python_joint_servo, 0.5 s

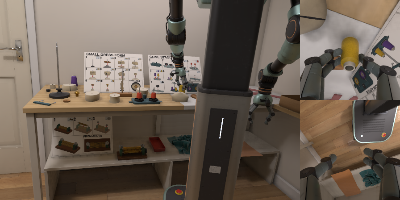R joints -43 2 98 2 -54 -90, 112 -246 767, 0 0 -100, 0 100 0, 59, tips 0 -39 145, 12 38 146, -12 38 146. L joints 18 -4 56 9 -65 -147, 527 149 825, 15 -21 -97, 82 58 0, 32, tips 0 26 145, 12 -24 147, -12 -23 147. Torso joints 914. Base. Camera -1035 200 1151, 96 10 -27, 12 -99 6
right.servo_j([-0.753, 0.028, 1.702, 0.027, -0.950, -1.567])
right.gripper.move(0.059)
right.move_thumb(0.000, -0.039, 0.145)
right.move_index(0.012, 0.038, 0.146)
right.move_middle(-0.012, 0.038, 0.146)
left.servo_j([0.311, -0.076, 0.977, 0.151, -1.135, -2.563])
left.gripper.move(0.032)
left.move_thumb(0.000, 0.026, 0.145)
left.move_index(0.012, -0.024, 0.147)
left.move_middle(-0.012, -0.023, 0.147)
torso.move(0.914)
base.move(0.000, 0.000, 0.000)

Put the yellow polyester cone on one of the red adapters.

right.gripper.move(0.060)
left.servo_j([0.305, -0.075, 0.999, 0.150, -1.151, -2.561])
left.gripper.move(0.016)
left.move_thumb(0.000, 0.011, 0.141)
left.move_index(0.012, -0.013, 0.144)
left.move_middle(-0.012, -0.014, 0.144)
